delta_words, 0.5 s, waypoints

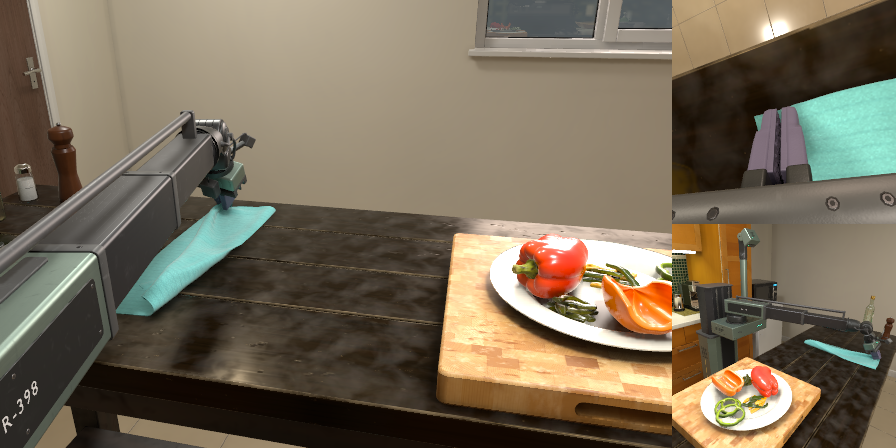R -242 426 1189, 2 87 48, 93 16 -33, 2. Base. Camera 453, 0 38 93, 100 1 0

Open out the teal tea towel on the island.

R open 24 B500500500
